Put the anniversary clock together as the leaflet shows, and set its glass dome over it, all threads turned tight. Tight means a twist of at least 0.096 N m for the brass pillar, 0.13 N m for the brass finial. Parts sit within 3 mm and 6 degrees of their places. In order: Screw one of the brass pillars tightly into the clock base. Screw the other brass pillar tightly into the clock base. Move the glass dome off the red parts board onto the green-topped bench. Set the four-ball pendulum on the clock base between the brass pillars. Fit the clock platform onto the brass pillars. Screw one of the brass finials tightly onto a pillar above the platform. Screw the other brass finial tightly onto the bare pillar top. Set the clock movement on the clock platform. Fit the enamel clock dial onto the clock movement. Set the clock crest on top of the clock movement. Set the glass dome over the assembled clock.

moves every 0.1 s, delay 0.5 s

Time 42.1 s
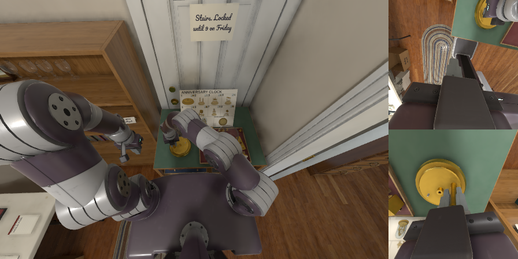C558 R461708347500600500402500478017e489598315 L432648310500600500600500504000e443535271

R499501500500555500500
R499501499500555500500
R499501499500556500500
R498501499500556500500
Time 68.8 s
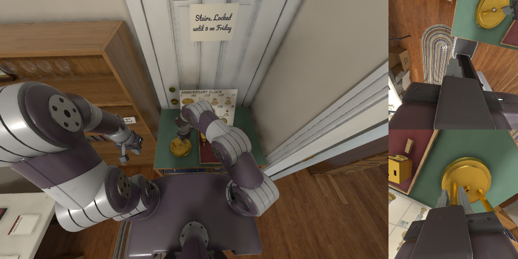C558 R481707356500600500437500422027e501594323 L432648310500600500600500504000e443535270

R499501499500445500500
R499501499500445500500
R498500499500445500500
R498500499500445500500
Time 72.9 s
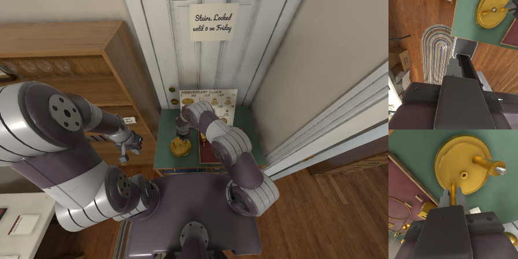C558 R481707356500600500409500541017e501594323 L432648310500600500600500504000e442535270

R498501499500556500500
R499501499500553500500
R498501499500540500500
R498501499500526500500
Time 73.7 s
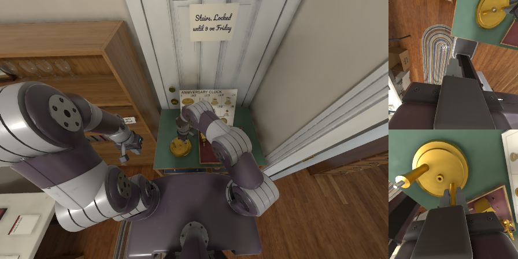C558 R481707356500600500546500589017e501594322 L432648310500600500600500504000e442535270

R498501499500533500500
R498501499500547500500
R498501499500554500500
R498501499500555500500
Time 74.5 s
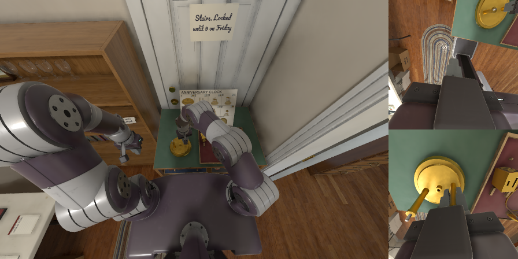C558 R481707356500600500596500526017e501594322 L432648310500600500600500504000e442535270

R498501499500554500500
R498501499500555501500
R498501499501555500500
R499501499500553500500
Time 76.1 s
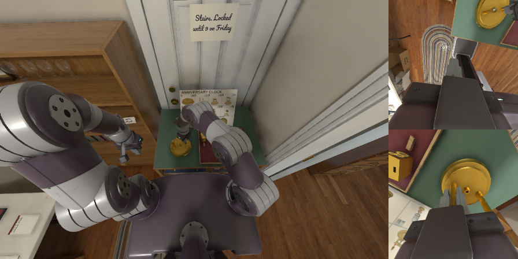C558 R481708356500600500436500423017e501594322 L432648310500600500600500504000e442535270

hold
R498500500
R498500500500488500500
R499501499500466499500
R499501499500450499500
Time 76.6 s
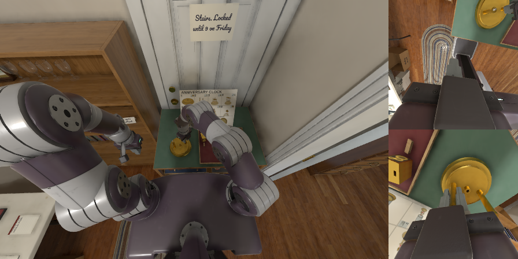C558 R481708356500600500435500424027e501594322 L432648309500600500600500504000e442535270

R498501499500445500500
R498501499500445500500
R499501499500445500500
R499500500500445500500
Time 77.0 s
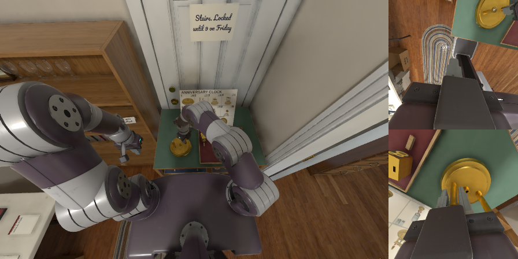C558 R481708356500600500454500411027e501594322 L432648310500600500600500504000e443535270

R499500500500446500500
R499501499500445499500
R498501499500445499500
R498501499500445500500
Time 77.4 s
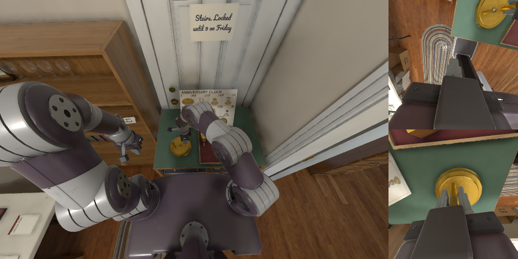C558 R481708356500600500524500403027e501594322 L432648310500600500600500504000e443535270

R499501499500445500500
R499501499500445499500
R498500500500445499500
R498500499500445500500
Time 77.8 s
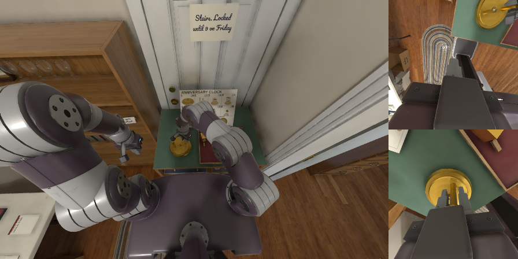C558 R481708356500600500587500451027e501594322 L432648310500600500600500504000e442535270

R499501499500445500500
R499501499500445499500
R499501499500445499500
R498501499500445500500
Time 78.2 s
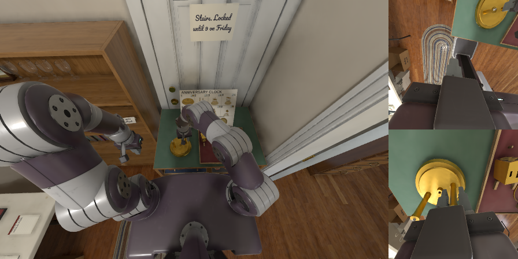C558 R481708356500600500596500529027e501594322 L432648310500600500600500504000e442535270

R499501499500445500500
R499501500500445499500
R499501499500445499500
R498501499500444500500
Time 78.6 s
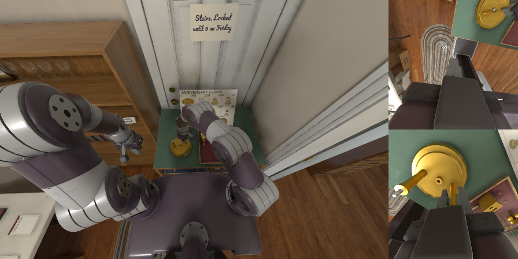C558 R481707356500600500534500594027e501594322 L432648310500600500600500504000e443535270

R498501499500445500500
R499500499500445500500
R499500499500445500500
R499501499500457500500
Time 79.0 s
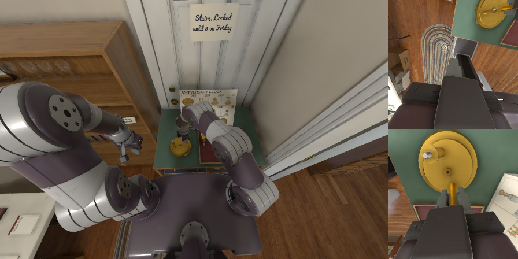C558 R481708356500600500464500593027e501594322 L432648310500600500600500504000e443535270

R499501500501479500500
hold
R498501499
R498501499500501500481
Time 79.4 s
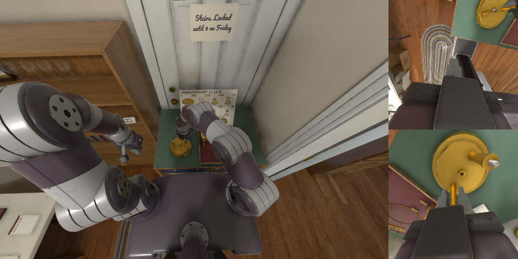C558 R481707356500600499404500527027e501594322 L432648310500600500600500504000e443535270

hold
hold
hold
R499500499500512500500
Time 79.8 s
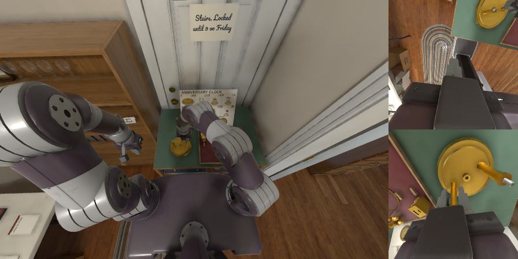C558 R481708356500600500400500509027e501594322 L432648310500600500600500504000e443535270

R499500499500534500500
R498500499500549500500
R498500499500554500500
R498500499500555500500
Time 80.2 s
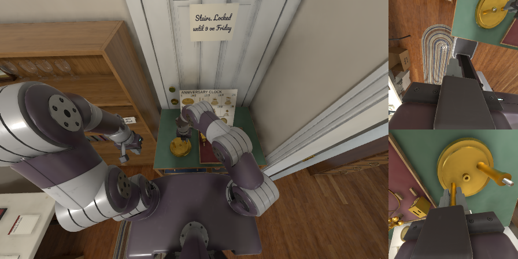C558 R481708356500600500400500509017e501594322 L432648310500600500600500504000e443535270

R498500499500555500500e507497507 Le505499498
R498500499500554500500
R499500499500555500500
R499500499500555500500
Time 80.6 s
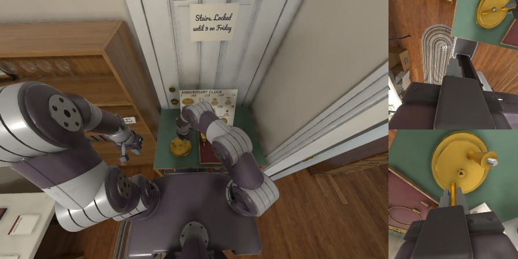C558 R481708356500600500425500566017e501594322 L432648309500600500600500504000e443535270

R498500499500555500500
R498500499500547501500
R498500499500533501500
R499500499500522500500
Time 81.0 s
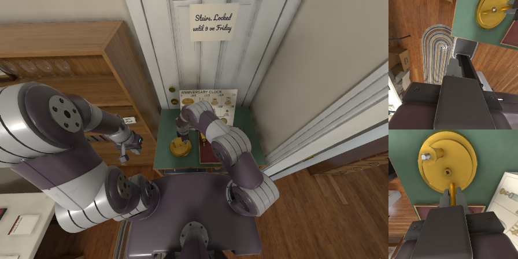C558 R481708356500600500487500599017e501594322 L432648309500600500600500504000e443535270

R499500499500519500500
R499500499500518500500
R499500499500518500500
R498500499500526500500
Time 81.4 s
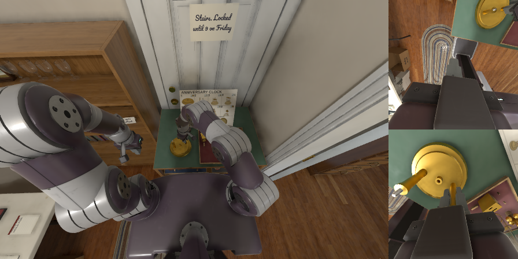C558 R481708356500600500560500580017e501594323 L432648309500600500600500504000e443535270

R498500499500541500500
R498500499500551500500
R498500499500554500500
R498500499500555500500
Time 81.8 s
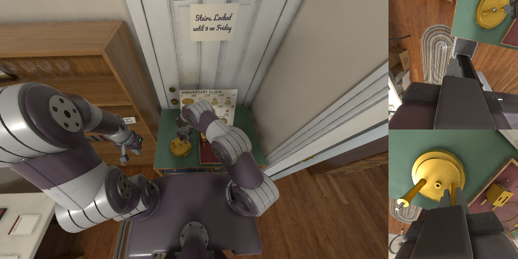C558 R481708356500600500577500564017e501594323 L432648309500600500600500504000e443535270

R498500499500555500500
R498500499500555501500
R498500499501555501500
R498500499501555500500
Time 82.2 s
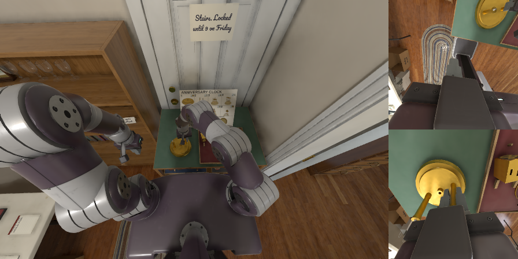C558 R481708356500600500600500506017e501594322 L432648309500600500600500504000e442535270

R498500499500555500500
R498501499500555500500
R499501499500555500500
R498500499500555500500
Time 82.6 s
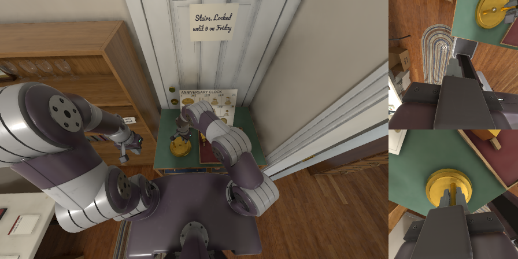C558 R481708356500600500573500431017e501594322 L432648309500600500600500504000e442535270

R498500499500555500500
R498500499500543500500
R498500499500521500500
R498500499500505500500
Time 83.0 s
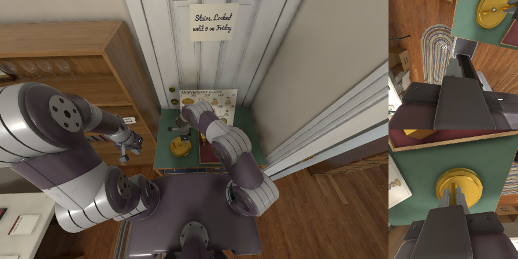C558 R481708356500600500490500401017e501594323 L432648309500600500600500504000e442535270

hold
hold
R499500499500500500510
hold
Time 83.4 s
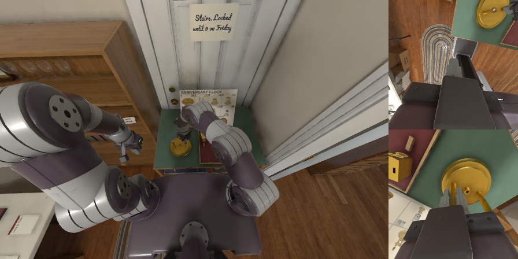C558 R481708356500600500437500423017e501594322 L432648309500600500600500504000e442535270

R499501499
hold
R499501499500488499500
R499501499500468499500
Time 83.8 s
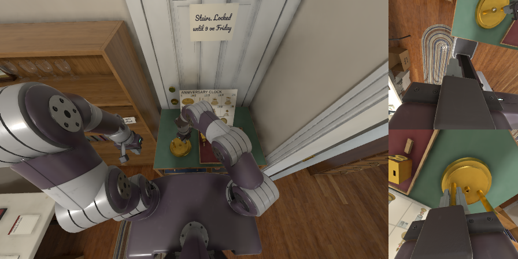C558 R481708356500600500436500424027e501594322 L432648309500600500600500504000e442535270

R498501499500453500500
R498501499500448500500
R499501499500448500500
R499501499500448500500
R499500500500448500500
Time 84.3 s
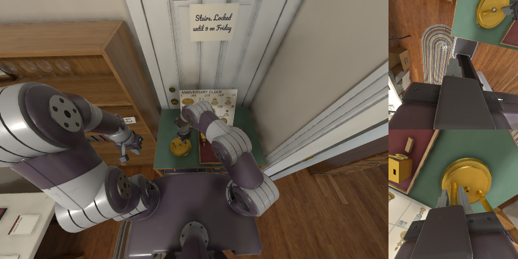C558 R481708356500600500446500416027e501594322 L432648310500600500600500504000e443535270

R498500500500447499500
R498501499500447499500
R499501499500448500500
R499501499500448500500
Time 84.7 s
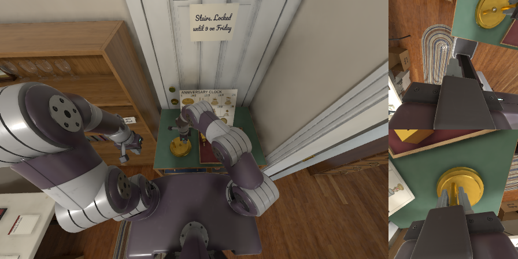C558 R481708356500600500519500402027e501594322 L432648310500600500600500504000e443535270

R499501499500448499500
R498501499500448499500
R498501499500448500500
R499501499500448500500
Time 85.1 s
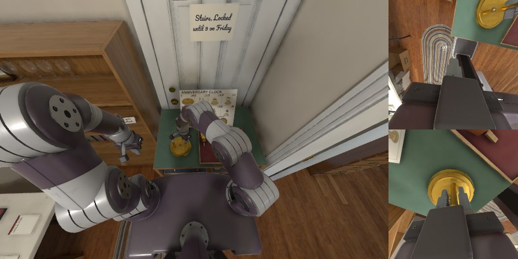C558 R481708356500600500583500444027e501594322 L432648310500600500600500504000e443535270

R499500499500448499500
R499500499500448499500
R498501499500447500500
R498501499500448500500
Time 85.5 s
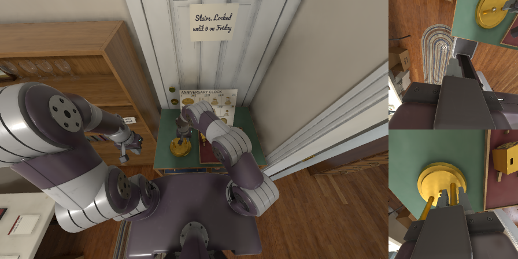C558 R481708356500600500598500518027e501594322 L432648310500600500600500504000e443535270

R499501500500448499500
R499501500500447499500
R499501499500447500500
R499500499500448500500
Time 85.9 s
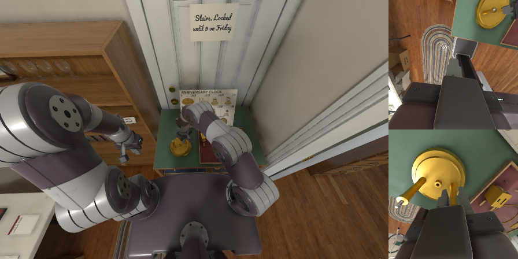C558 R481708356500600500557500582027e501594322 L432648310500600500600500504000e443535270

R499500499500448500500
R498501499501448500500
R498501499501448500500
R499501499500447499500
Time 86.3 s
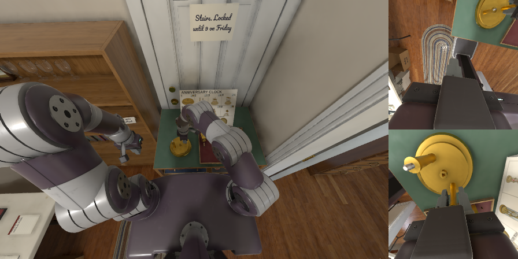C558 R481708356500600500492500600027e501594323 L432648310500600500600500504000e443535270

R499501499500448499500
R498501499500460500500
R498501499500480500500
hold
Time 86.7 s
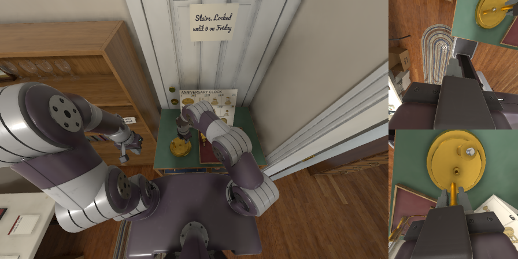C558 R481708356499600500419500558027e501594322 L432648310500600500600500504000e443535270

hold
R499500500500500500481
hold
hold
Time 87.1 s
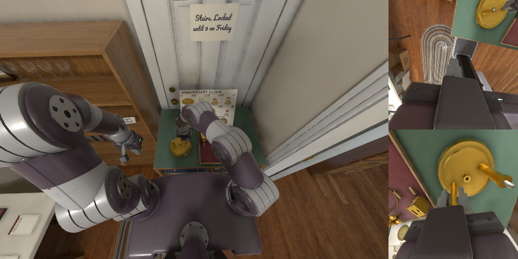C558 R481708356500600500400500500027e501594322 L432648310500600500600500504000e443535270

hold
R498501499500513500500
R498501499500535500500
R498501499500550500500
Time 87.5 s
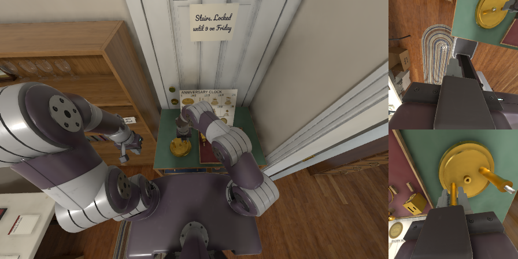C558 R481708356500600500400500495017e501594322 L432648310500600500600500504000e443535270

R499501499500555500500
R499501499500556500500
R499501499500556500500
R499501499500556500500
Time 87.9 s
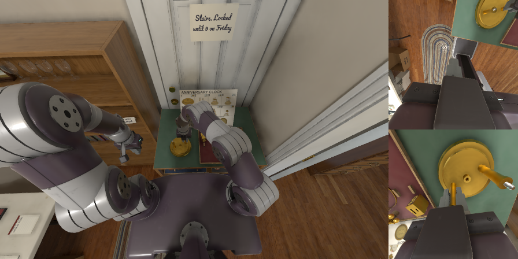C558 R481708356500600500402500519017e501594322 L432648310500600500600500504000e443535270

R499501499500556500500
R498501499500556500500
R498501499500556500500
R499501499500556500500
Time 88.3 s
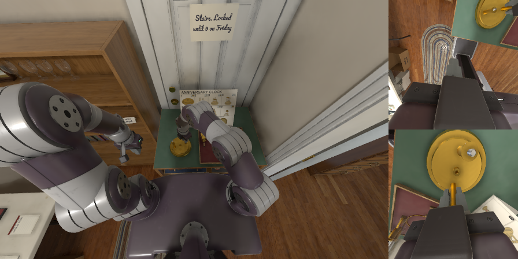C558 R481708356500600500447500585017e501594322 L432648310500600500600500504000e443535270

R499501499500556500500
R499501499501556500500
R499501499501555500500
R499501499500556500500
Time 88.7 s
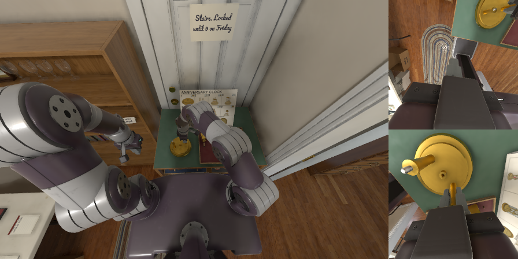C558 R481708356500600500517500598017e501595322 L432648310500600500600500504000e443535270

R498501499500556500500
R498501499500556501500
R498501499500556501500
R498501499500556500500
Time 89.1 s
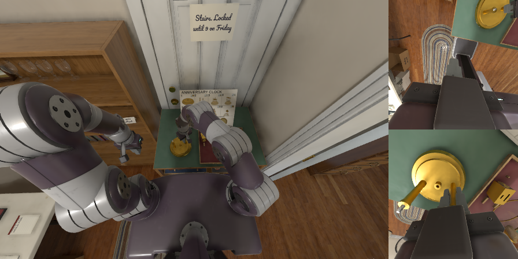C558 R481708356500600500589500545017e501594322 L432648309500600500600500504000e443535270

R498501499501556500500
R499501499501556500500e506496507 Le505500499
R499500499500556500500
R499500499500556500500
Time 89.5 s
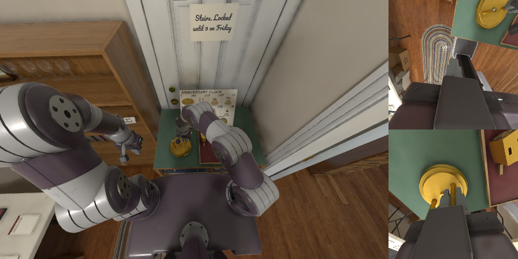C558 R481708356500600500593500463017e501595322 L432648310500600500600500504000e443535270

R498500500501556500500
R498500500501549500500
R498500499500538500500
R499500499500526500500
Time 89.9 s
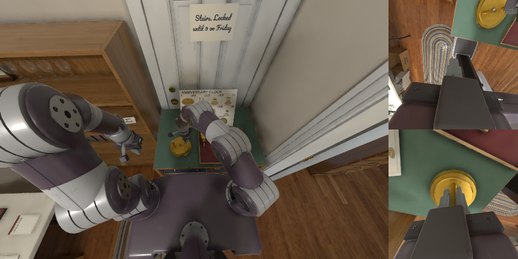C558 R481708356500600500536500407018e501594323 L432648309500600500600500504000e443535270

R499500499500516500500
R499500499500508500500
hold
hold
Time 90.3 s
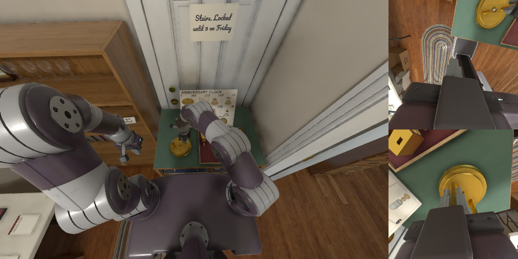C558 R481708356500600500472500404017e500594323 L432648309500600500600500504000e443535270

R498500500500501500512
hold
hold
hold
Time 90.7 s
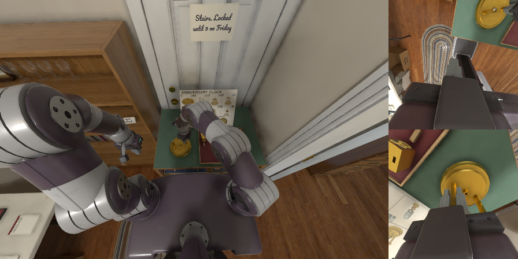C558 R481708356500600500453500412017e501594323 L432648309500600500600500504000e443535270

hold
hold
hold
R499492499
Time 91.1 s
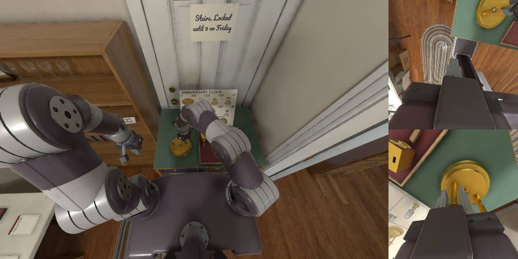C558 R481708356500600500452500412029e501594323 L432648310500600500600500504000e443535270

R499482499
R499468499
R498456499
R498447499
R499443499
R502444499
R505448500500498499500
